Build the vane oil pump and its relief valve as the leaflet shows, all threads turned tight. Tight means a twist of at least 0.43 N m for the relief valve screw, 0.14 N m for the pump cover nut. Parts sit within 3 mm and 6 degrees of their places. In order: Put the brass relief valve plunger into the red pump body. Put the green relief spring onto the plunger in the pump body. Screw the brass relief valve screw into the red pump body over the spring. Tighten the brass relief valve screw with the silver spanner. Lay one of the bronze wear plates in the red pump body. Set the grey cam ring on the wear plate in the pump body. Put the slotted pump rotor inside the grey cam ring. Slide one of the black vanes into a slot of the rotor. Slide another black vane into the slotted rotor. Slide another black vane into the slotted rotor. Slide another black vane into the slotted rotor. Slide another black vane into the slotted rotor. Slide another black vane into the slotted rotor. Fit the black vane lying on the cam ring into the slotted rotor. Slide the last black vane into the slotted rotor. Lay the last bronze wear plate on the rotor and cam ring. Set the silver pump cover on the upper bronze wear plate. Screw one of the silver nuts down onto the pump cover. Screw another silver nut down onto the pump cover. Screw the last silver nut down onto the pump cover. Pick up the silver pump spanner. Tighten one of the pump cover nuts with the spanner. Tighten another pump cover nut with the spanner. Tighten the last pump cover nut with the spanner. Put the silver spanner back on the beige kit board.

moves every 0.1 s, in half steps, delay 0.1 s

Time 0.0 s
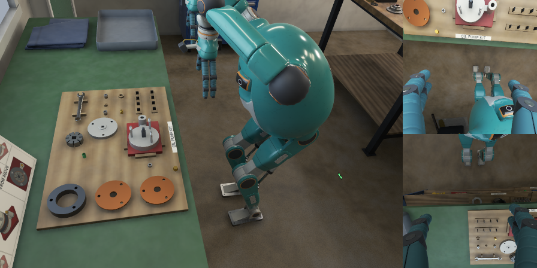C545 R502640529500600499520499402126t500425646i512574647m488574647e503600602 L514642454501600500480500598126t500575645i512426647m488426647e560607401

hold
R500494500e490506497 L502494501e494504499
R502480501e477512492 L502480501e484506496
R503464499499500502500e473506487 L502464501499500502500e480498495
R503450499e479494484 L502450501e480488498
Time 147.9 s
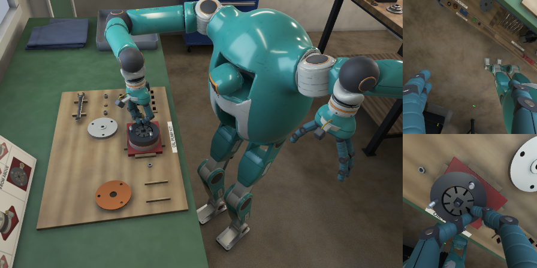C545 R464683449508600501423506564008t500494642i512508645m488531646e437632519 L584641378500600500435500576126t500575645i512426647m488426647e655595396

Ri500491496
Rt500502500i500488494
Rt500502500i500486492
R500500500499498502500t500503500i500485491
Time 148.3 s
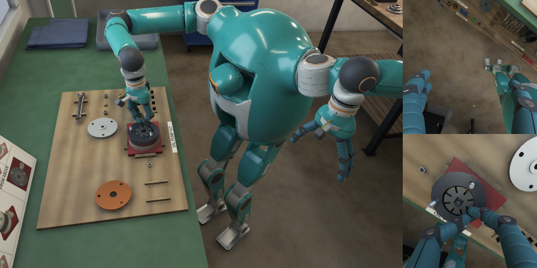C545 R464683449508600501423506564007t500493643i512503643m488531646e437632519 L584641378500600500435500576126t500575645i512426647m488426647e655595396

R502502499498496506500i500485492
R502502499500496508500
R504502499500496506500
R504502499500496506500
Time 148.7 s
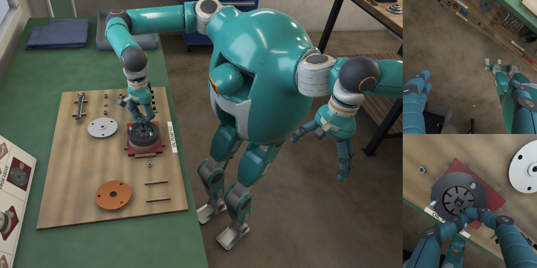C545 R464683449504600501421503562008t500490645i512499641m488531646e437632518 L584641378500600500435500576126t500575645i512426647m488426647e655595396

R502502499500496508500
R502500499500494508500
R502500499500494508500
R502502499500496508500
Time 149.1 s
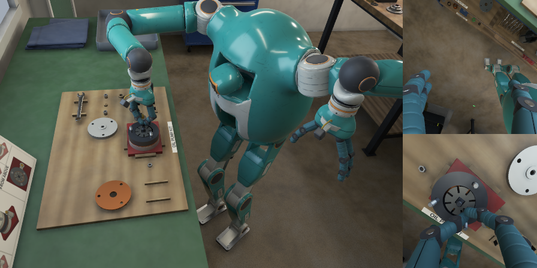C545 R464683448498600501419498558008t500490646i512499641m488531646e437631516 L584641378500600500435500576126t500575645i512426647m488426647e655595396

R502502501500496506500
hold
hold
R500504500
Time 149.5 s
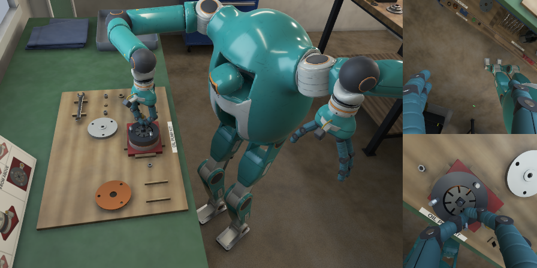C545 R465684449495600501418495557008t500490646i512499641m488531646e437631516 L584641378500600500435500576126t500575645i512426647m488426647e655595396

R500506500
hold
R500506500500500500500
hold
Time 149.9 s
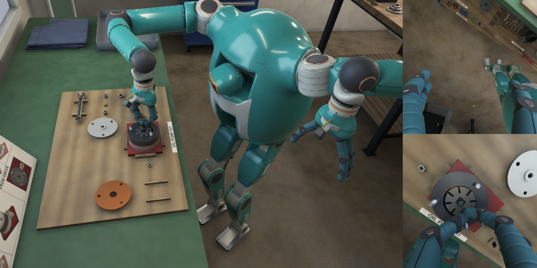C545 R465684448495600501418496557008t500490646i512499641m488531646e437631516 L584641378500600500435500576126t500575645i512426647m488426647e655595396

hold
Ri500507503
Ri500511504
Ri500514505
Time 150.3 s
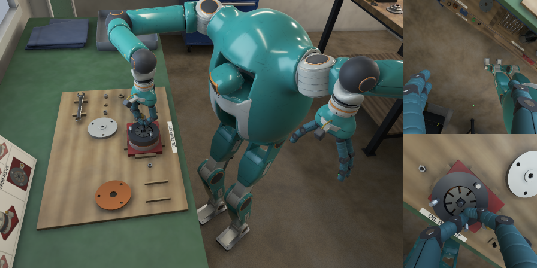C545 R465684448495600500418496557008t500492645i512504643m488531646e437631516 L584641378500600500435500576126t500575645i512426647m488426647e655595396

Ri500511504
Rt500502500i500503502
Ri500494498
Ri500491497
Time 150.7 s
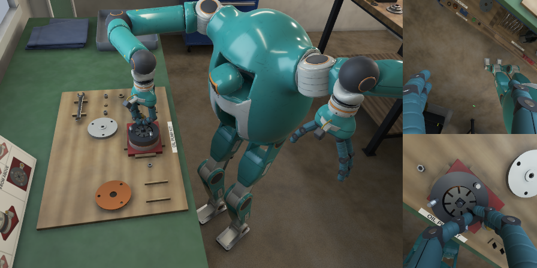C545 R465684448495600501418496557008t500496644i512512647m488531646e437632516 L584641378500600500435500576126t500575645i512426647m488426647e655595396

Rt500488502i500502500
hold
Ri500506502
hold
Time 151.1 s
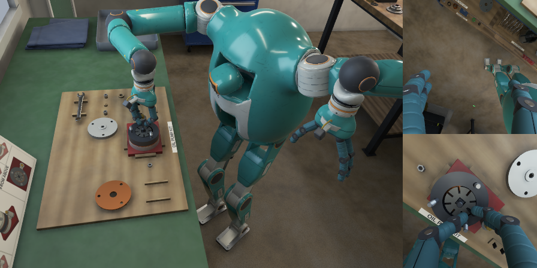C545 R465684448495600501418496557019t500485646i512512646m488531646e437632516 L584641378500600500435500576126t500575645i512426647m488426647e655595396

Rt500499500
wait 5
R500470506500494500500
R502444517500484500500
R504452542500454500500e493466542
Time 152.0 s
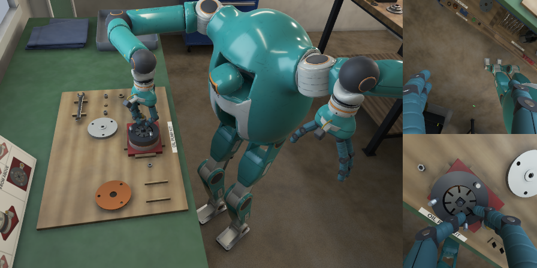C545 R465680449495600500416496554020t500484646i512513647m488531646e437628517 L584641378500600500435500576126t500575645i512426647m488426647e655595396

R504482565501426498500e493478568
R505502578501412496500
R505512578501410496500
R506522574501414496500
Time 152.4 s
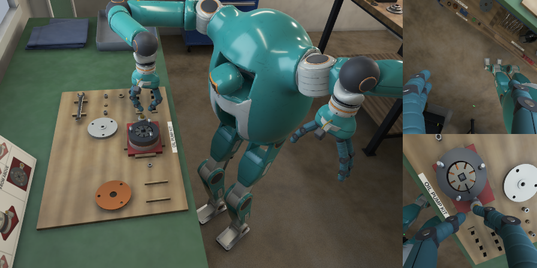C545 R466677463497600498400497504020t500484646i512513647m488531646e436625533 L584641378500600500435500576126t500575645i512426647m488426647e655595396

R504534571503418497500
R504544565502422499500
R504550563502426499500
R505552559502432499500
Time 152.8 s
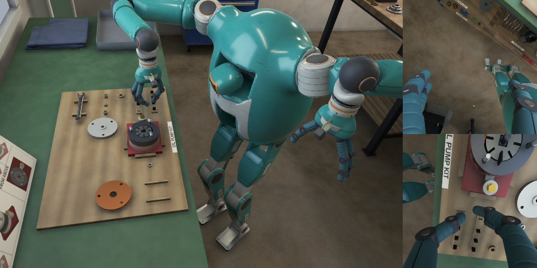C545 R467684478499600498415498447020t500484646i512513647m488531646e438627549 L584641378500600500435500576126t500575645i512426647m488426647e655595396

R505548553502440499500
R502530532502462499500
hold
R500502500500498500500
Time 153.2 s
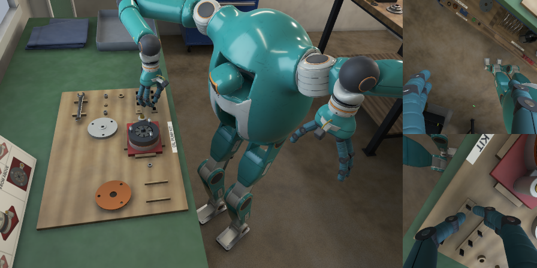C545 R468693487500600500439500421020t500484646i512513647m488531646e440628556 L584641378500600500435500576126t500575645i512426647m488426647e655595396

hold
R499496498500504500500
R497478481500526500500
R496462460500550500500
